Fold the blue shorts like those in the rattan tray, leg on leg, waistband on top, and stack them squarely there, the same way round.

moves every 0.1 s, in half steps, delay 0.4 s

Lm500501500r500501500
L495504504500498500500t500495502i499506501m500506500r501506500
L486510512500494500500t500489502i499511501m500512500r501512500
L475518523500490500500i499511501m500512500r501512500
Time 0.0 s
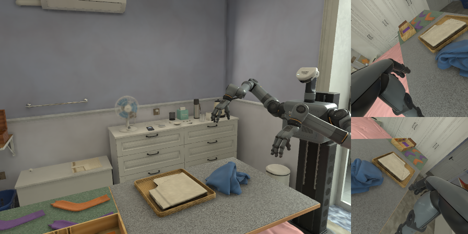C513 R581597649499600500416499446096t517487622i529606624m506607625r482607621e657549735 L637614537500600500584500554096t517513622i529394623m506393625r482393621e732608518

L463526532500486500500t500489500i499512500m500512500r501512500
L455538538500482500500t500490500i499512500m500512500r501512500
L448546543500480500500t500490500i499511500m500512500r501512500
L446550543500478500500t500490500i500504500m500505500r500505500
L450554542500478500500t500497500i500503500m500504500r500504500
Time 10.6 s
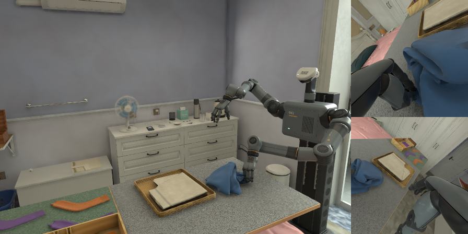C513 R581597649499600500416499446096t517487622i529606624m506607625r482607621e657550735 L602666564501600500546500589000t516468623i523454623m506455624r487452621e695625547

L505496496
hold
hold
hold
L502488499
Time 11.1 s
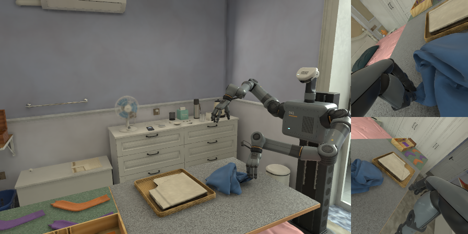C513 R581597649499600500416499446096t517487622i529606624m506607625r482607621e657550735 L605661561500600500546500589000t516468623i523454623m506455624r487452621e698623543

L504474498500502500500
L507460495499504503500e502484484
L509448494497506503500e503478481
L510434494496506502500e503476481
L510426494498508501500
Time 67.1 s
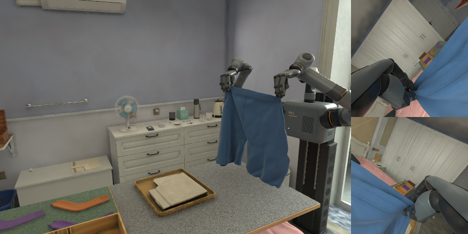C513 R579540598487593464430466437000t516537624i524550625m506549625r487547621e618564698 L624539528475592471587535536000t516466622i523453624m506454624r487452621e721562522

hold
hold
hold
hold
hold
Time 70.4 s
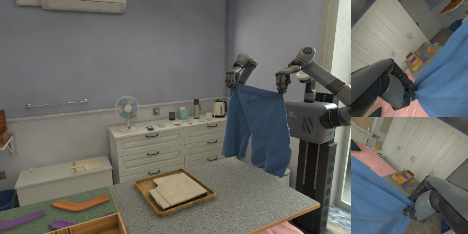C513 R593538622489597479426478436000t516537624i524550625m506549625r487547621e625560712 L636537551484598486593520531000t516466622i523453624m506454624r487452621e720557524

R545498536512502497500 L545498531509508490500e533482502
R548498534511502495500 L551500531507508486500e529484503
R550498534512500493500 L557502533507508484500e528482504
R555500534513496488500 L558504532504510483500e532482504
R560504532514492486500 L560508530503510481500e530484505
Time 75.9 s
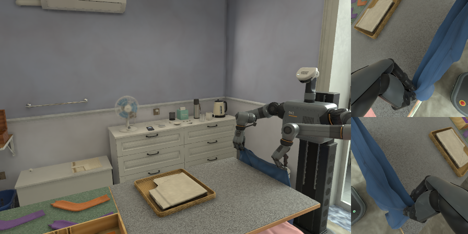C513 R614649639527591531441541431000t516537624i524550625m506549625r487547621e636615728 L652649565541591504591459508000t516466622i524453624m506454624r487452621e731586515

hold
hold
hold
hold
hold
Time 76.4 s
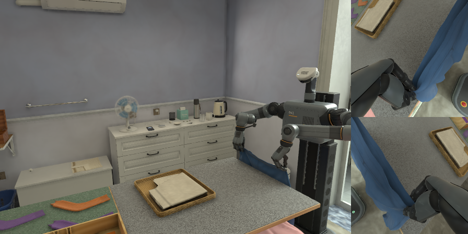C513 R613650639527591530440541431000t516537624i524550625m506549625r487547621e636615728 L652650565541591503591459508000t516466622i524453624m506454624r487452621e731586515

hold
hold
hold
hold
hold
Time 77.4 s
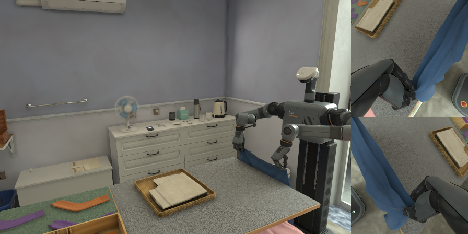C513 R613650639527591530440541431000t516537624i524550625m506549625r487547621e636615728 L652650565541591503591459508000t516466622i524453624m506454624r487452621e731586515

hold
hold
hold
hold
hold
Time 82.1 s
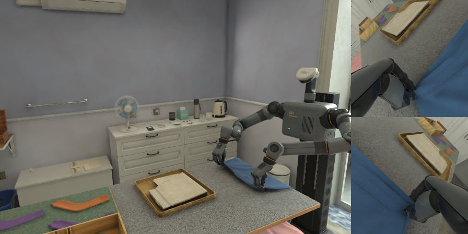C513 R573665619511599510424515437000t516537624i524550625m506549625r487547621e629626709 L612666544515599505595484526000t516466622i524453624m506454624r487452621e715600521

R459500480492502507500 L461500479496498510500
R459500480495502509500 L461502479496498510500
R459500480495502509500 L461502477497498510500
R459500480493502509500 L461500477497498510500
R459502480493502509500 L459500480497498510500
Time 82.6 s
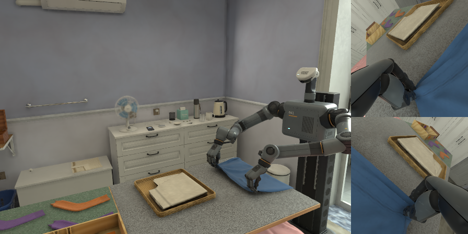C513 R562666613505600504422507438000t516537624i524550625m506549625r487547621e627626702 L601666538507600503596492528000t516466622i524453624m506454624r487452621e709601525

R461500479495502509500 L459500480497498510500
R459500480495502509500 L461500477496498510500
R459500480492502507500 L461500477496498510500
R459500480494502507500 L459500480497498510500
R459498480495502509500 L459500480497498510500
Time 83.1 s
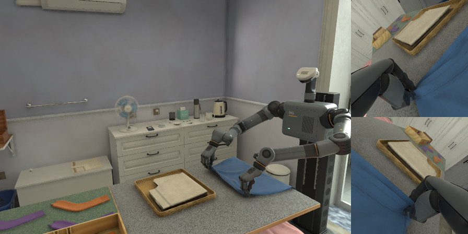C513 R551666608498600499421498439000t516537624i524550625m506549625r487547621e625627695 L590666532499600500596501529000t516466622i524453624m506454624r487452621e703604529

R461500479495500509500 L461500479497498508500
R465500482494500507500 L466500479497498508500
R468498485494502507500 L470500484497498508500
R477500490496502506500 L476500488499498507500
R484500492 L484500492498500505500
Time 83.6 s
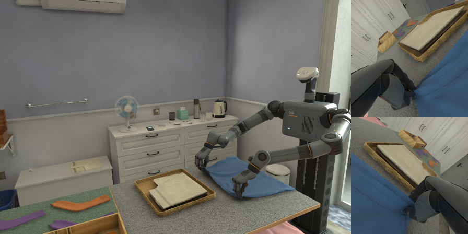C513 R539666601491599494420489441000t516537624i524550625m506549625r487547621e623625685 L578667526490599497595510531000t516466622i524453624m506454624r487452621e694606537

R492500497499500503500 L491500495
R499498498
hold
hold
hold
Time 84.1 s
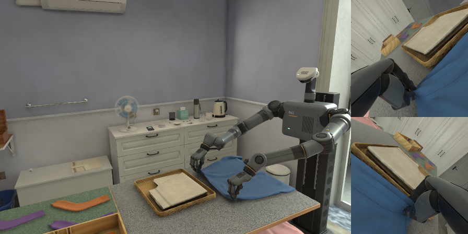C513 R532666598487599491420484442000t516537624i524550625m506549625r487547621e622624680 L571667523485599496594515531000t516466622i524453624m506454624r487452621e690607542

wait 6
R500506500 L500504500
R500512500t504529486i499484492m500493495r500504501 L500512500t504475490i499514493m500504496r500497500
R500514500t502510495i500502500m500507499r499508500 L500514500t502491497i500497500m500490500r499489501
R498510501t501490500i501515501m500516500r498519502 L499512498t501507501i502481501m500483501r498477502
R500506500t501485500i502518500m500519499r498520500 Lt501512501i502479500m500481501r499484500
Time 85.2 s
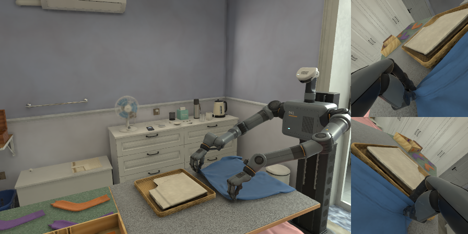C513 R532666598487599491420484442000t516537624i524550625m506549625r487547621e622624680 L571667523485599495594516531000t516466622i524453624m506454624r487452621e689607542

Rt501482501i502519500m500516500r499514500 Lt500516502i502480500m500486500
Rt500490501i501510499m500508500r499507499 L501500502t500508501i501491500m500491500r500495498
Rt500497500i500503499m500502500
R500500500t500501500 Lt500499500
Ri500499500 Li500501500r500499500
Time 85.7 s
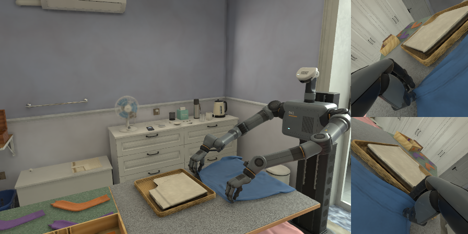C513 R532669598487599491420484442015t517531623i525562626m506563625r486564622e622625679 L571670522485599495594516531015t517470623i525438625m506438625r486434623e689608544

hold
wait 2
R500496500 L500496500
R500486500 L500482500
R500472500 L500466500e502476484
R500454500e489480509 L502448499
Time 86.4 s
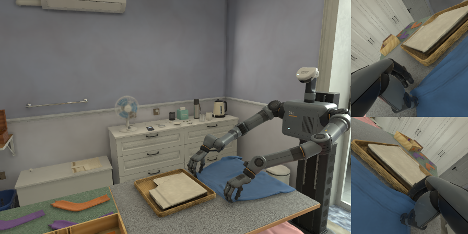C513 R532669598487599491420484442031t517523624i526571625m506571625r485571621e622625679 L571670522485599495594516531031t517477623i526430625m506429625r485429621e689609544

R501444502499500498500 L502436499
R503444501501500497500 L506434500501498497500
R503450503 L510440498
R509452505503500497500 L518444497501498497500
R515452511504500494500 L530448494501496497500
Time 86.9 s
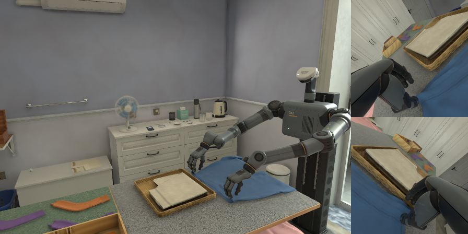C513 R532662598487599491420484442031t517523624i526571625m506571625r485571621e621623680 L571661522485599495594516531031t517477623i526430625m506429625r485429621e690604541

R522456517504500494500 L543450493500496496500
R529458525502500495500 L553452492502498495500
R538462530502500495500 L561454490502498495500
R544462534504500494500 L569458489503496497500
R548468539504500494500 L578464485503496497500e571474458
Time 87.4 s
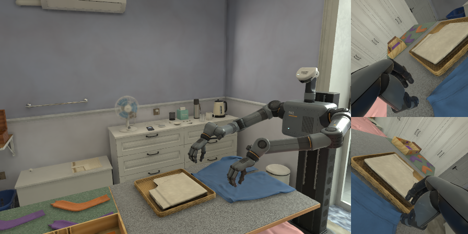C513 R534648600490599493420488442031t517523624i526571625m506571625r485571621e619618683 L576646522487599495593514534031t517477623i526430625m506429625r485429621e695597534

R551470540504500494500 L584470483502498495500e571474462
R546478533 L573478488500498496500e564476472
R534486525503500497500e505494535 L555486493e549484482
R517496515e503492518 L528494495
L507498497501500497500
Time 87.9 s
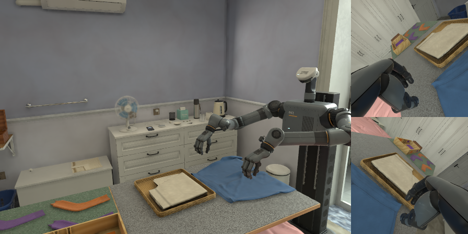C513 R546639609494600495419492441031t517523624i526571625m506571625r485571621e620617694 L594634518490599496592511537031t517477623i526430625m506429625r485429621e711591522

hold
hold
hold
hold
R503498501
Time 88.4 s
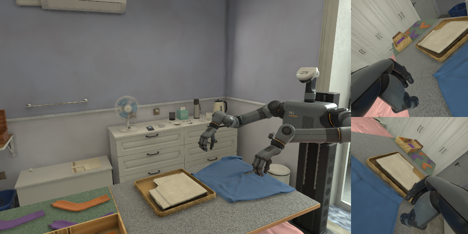C513 R552636613496600497419495441031t517523624i526571625m506571625r485571621e621616701 L604632517492600496592509538031t517477623i526430625m506429625r485429621e722587518

hold
hold
R512500504 L510500503
R529500508 L519500503502498499500
R547502515501502497500 L530498505502496499500
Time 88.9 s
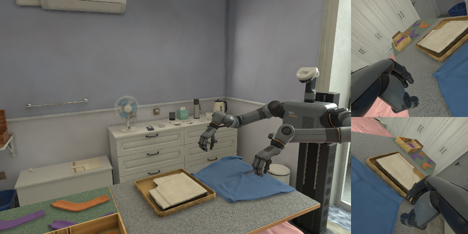C513 R552636613496600497419495441031t517523624i526571625m506571625r485571621e621616701 L604632517492600496592509538031t517477623i526430625m506429625r485429621e721587518

R560504519501504497500 L539496510502496499500
R572508523501504497500 L548496511501496497500
R579512524501504497500 L554498510501496497500
R580516526501504497500 L557498512501496497500
R578520527501504497500 L555498512501494497500
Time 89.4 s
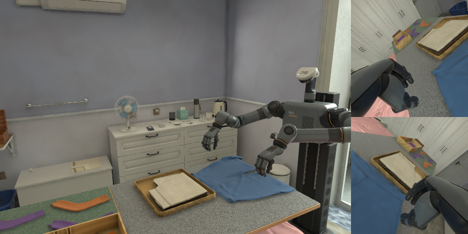C513 R559636615497600497418496442031t517523624i526571625m506571625r485571621e623617705 L609632518492600497592508539031t517477623i526430625m506429625r485429621e725587517

R576524527503504497500 L554498510501494497500
R574526528503504497500 L554498510503496497500
R570528530501504497500 L555498512502496495500
R567530531501506497500 L555498512500494496500
R565532532503506497500 L554498510501494497500
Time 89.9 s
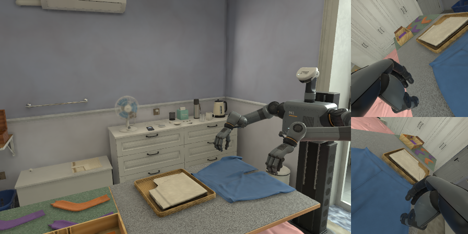C513 R580640622498600498416497446031t517523624i526571625m506571625r485571621e631621717 L623631521494600498590506544031t517477623i526430625m506429625r485429621e737585515

R560532530503504497500 L552498511503496497500
R546526522501502497500 L540498508
R530518516 L528500506501498497500
R520516513e528524506 L520500502
R519514510500500500500e550576480 L519500503501498497500
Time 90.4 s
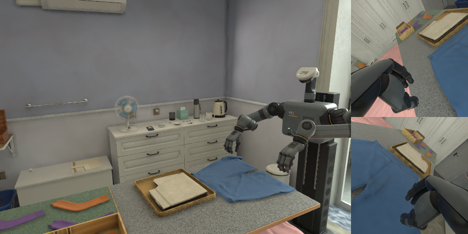C513 R598648630500600499414499450031t517523624i526571625m506571625r485571621e641624728 L638630524496600498588504548031t517477623i526430625m506429625r485429621e749581515

R522512511500502500500e586630441 L521498504
R525516514e624646406 L526496505500498500500
R529526518500502500500e647626389 L530498505500496500500
R532532520e652592384 L533500506501496497500
R534536521503502501500e650558385 L535500507501496497500
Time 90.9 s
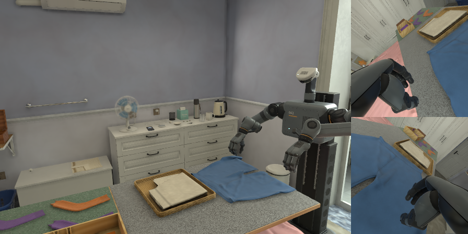C513 R606653635500600499413500450031t517523624i526571625m506571625r485571621e652631730 L645630525498600499587502550031t517477623i526430625m506429625r485429621e756578516

R535540522503504501500e650526391 L538498508501496497500
R532540521e630502411 L537498506
R526532515502502499500e594490438 L528498506502498499500
R515520511e555488465 L517500506
Re524494486
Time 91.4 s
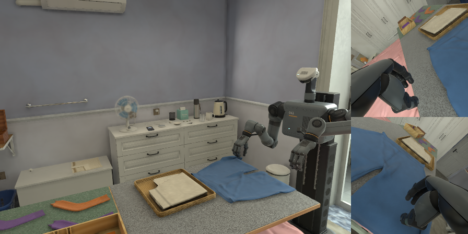C513 R614661640500600499412500452031t517523624i526571625m506571625r485571621e689660703 L654630527499600500585501552031t517477623i526430625m506429625r485429621e763574518

hold
hold
hold
R502500499
hold
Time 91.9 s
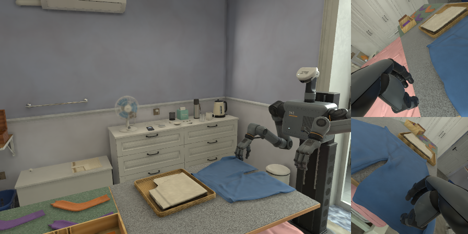C513 R619667643501600500411501454031t517523624i526571625m506571625r485571621e711659688 L659630528500600501585500553031t517477623i526430625m506429625r485429621e769570521

R497506503e500502511
R494510507e496502523
R493516514501502502500e496498538
R490518519e494496548
R488514524e487494553
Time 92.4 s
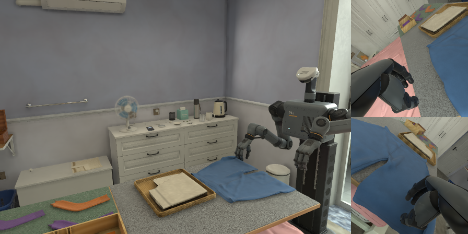C513 R619667643501600500411501453031t517523624i526571625m506571625r485571621e711659688 L659630528500600501585500553031t517477623i526430625m506429625r485429621e769570521

R483508528e481494555
R481506534e480490556
R480502536e481488555
R480500536e486490540
R480500536e494494522
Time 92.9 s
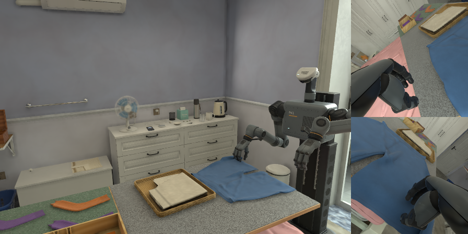C513 R616671648500600500411500454031t517523624i526571625m506571625r485571621e708658698 L659630528500600501585500553031t517477623i526430625m506429625r485429621e769570521

R480500536e497496514
R480500536e496498512
R480500536
R480500536 L500498500
R480500536
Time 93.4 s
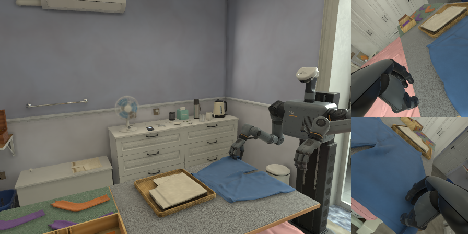C513 R611672658500600500411500454031t517523624i526571625m506571625r485571621e704656710 L659630528500600501585500553031t517477623i526430625m506429625r485429621e769570521

R480500536
R480500536
R479500534t499500500
R479500534
R479498534
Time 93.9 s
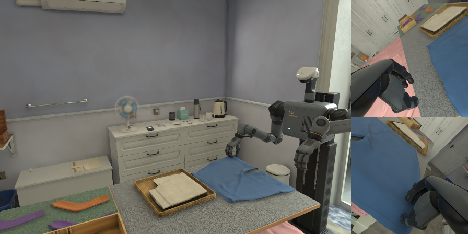C513 R605672667500600500411500454031t517523624i526571625m506571625r485571621e702655713 L659630528500600501585500553031t517477623i526430625m506429625r485429621e769570521

R479496532
R479494532
R477486533
R476480531
R481474523
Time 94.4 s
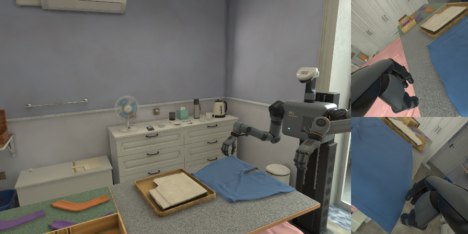C513 R600672677500600500411500454031t517523624i526571625m506571625r485571621e700654716 L659630528500600501585500553031t517477623i526430625m506429625r485429621e769570521

R488472513
R491470506501498502500
R493472499
R493472494500498500500
R491470493500496500500
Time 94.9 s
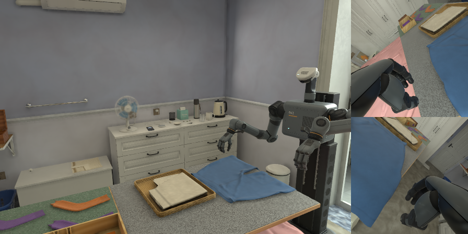C513 R594667684500600500411500454031t516523624i526571625m506571625r485571621e694653719 L659630528500600501585500553031t517477623i526430625m506429625r485429621e769570521

R491468493
R488466492500496500500
R487466490
R487464490500498500500e462488513
R487462488500496500500e461484516
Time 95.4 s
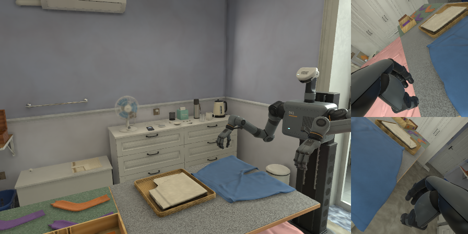C513 R592659683499600500412499452031t516523624i526571625m506571625r485571621e688652721 L659630528500600501585500553031t517477623i526430625m506429625r485429621e769570521

R486462486
R483460485500498500500
R482460483500496500500
R484460483
R487464484500498500500
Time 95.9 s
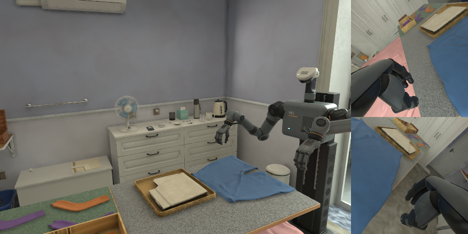C513 R589649680499600500414500449031t516523624i526571625m506571625r485571621e679650723 L659630528500600501585500553031t517477623i526430625m506429625r485429621e769570521

R491474489
R493482492500498500500
R496490495
hold
hold
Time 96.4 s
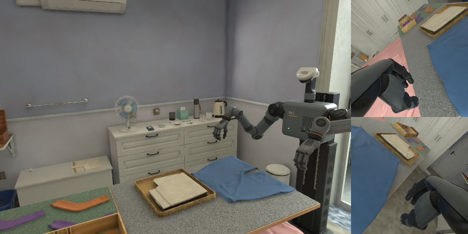C513 R585639676499600500415500447031t516523624i526571625m506571625r485571621e667647722 L659630528500600501585500553031t517477623i526430625m506429625r485429621e769570521

hold
B500500499
B500500494
B500500486
B500500477
R499500503 B500500470
L499500503 B500500463
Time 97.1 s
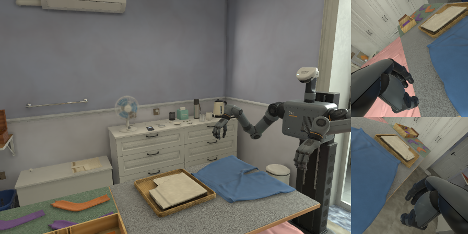C513 R584637675500600500415500447031t516523624i526571625m506571625r485571621e664646722 L659630528500600501585500553031t517477623i526430625m506429625r485429621e769570521

R501500502 B500500457
R501500502 B500500451
B500500445
R501500502 B500500439
L499500503 B500500433
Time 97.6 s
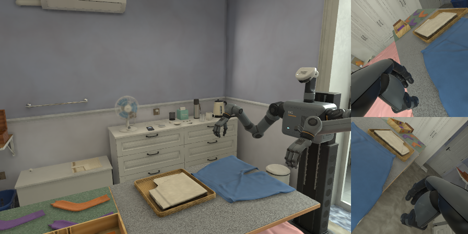C513 R587637688500600500411500454031t516523624i526571625m506571625r485571621e671646728 L649630535500600501589500546031t517477623i526430625m506429625r485429621e758570518

B500500429
B500500425
R501500502500502500500 B500500422
L500498500 B500500419
B500500416
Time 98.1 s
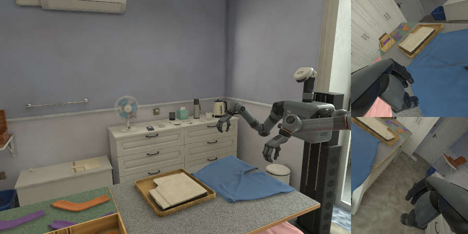C513 R600637718500600500403500474031t516523624i526571625m506571625r485571621e690646739 L627630555500600501597500526031t517477623i526430625m506429625r485429621e730570516

B500500415
L501500502 B500500414
B500500415
B500500415
B500500417
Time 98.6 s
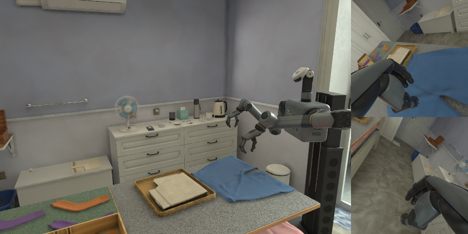C513 R627637754500600500400500504031t516523624i526571625m506571625r485571621e719646747 L606630590500600501600500497031t517477623i526430625m506429625r485429621e693570522

B500500419
B500500422
B500500425
L499500498 B500500429
B500500434
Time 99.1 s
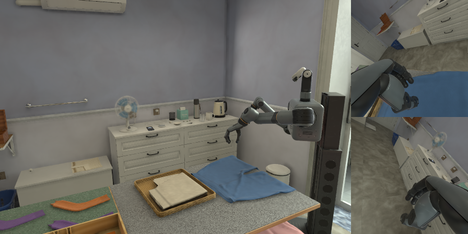C513 R666637782500600500406500535031t516523624i526571625m506571625r485571621e751646747 L595630632500600500594500466031t517477623i526430625m506429625r485429621e656571541

R499498498 B500500440
B500500445
B500500451
B500500458
R498500501 L499500498 B500500465
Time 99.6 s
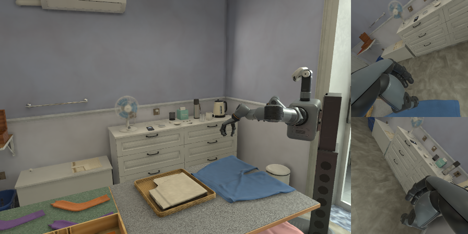C513 R705637795500600500419500559031t516523624i526571625m506571625r485571621e778646738 L596630670501600500581500442031t517477623i526430625m506429625r485429621e631571565

B500500473
B500500480
R499500498500498500500 L499500498 B500500487
R497500499 L498500496
B504500499
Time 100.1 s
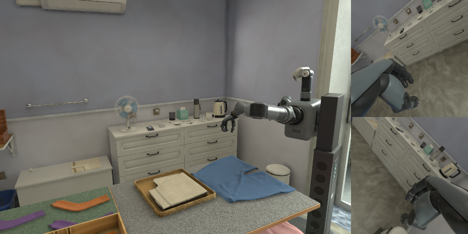C513 R731637797500600500431500572031t516523624i526571625m506571625r485571621e793646729 L603630693501600500570500428031t517477623i526430625m506429625r485429621e619570584

B512500501
B522500501
B531500501
B539500500
B546500500
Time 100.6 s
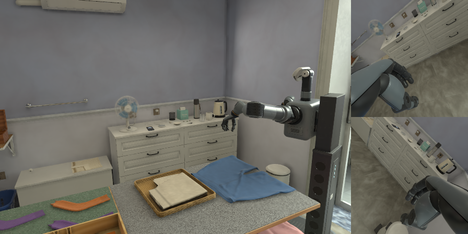C513 R737637797500600500433500575031t516523624i526571625m506571625r485571621e797646726 L605630699500600500567500425031t517477623i526430625m506429625r485429621e616570589

B554500500
B560500501
B564500501
B567500501
B569500500
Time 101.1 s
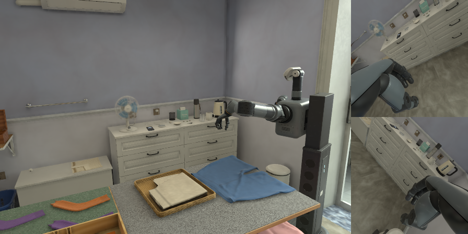C513 R725637810500600500433500575031t516523624i526571625m506571625r485571621e785646740 L593630712500600500567500426031t517477623i526430625m506429625r485429621e604570602

B570500500
B570500500
B568500500
B565500500
B560500501
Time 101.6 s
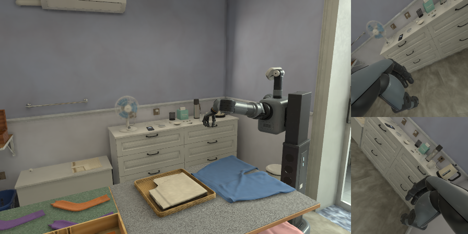C513 R702637836500600500433500574031t516523624i526571625m506571625r485571621e761646765 L569630737501600500567500426031t517477623i526430625m506429625r485429621e581570628

B555500501
B548500500
B541500500
B533500500
B524500500
